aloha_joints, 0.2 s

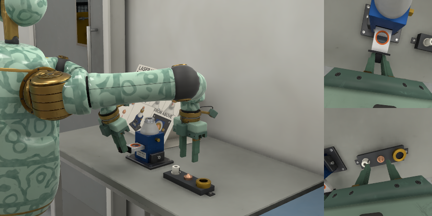R joints 104 34 -113 84 -106 85 -157, 543 -210 93, 0 0 -100, 0 -100 0, 45. L joints 90 17 -100 112 89 -101 130, 442 21 78, 37 0 -93, 0 -100 0, 17. Torso joints 336. Base. Camera -434 -1250 626, 62 74 -25, 77 -64 1
[1.567, 0.297, -1.751, 1.949, 1.551, -1.770, 2.272, 0.16, 1.819, 0.595, -1.977, 1.474, -1.855, 1.481, -2.737, 0.41, 0.336, 0.000, 0.000, 0.000]

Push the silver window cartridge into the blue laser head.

[1.566, 0.297, -1.747, 1.937, 1.548, -1.765, 2.256, 0.00, 1.819, 0.595, -1.977, 1.474, -1.855, 1.481, -2.737, 0.41, 0.336, 0.000, 0.000, 0.000]
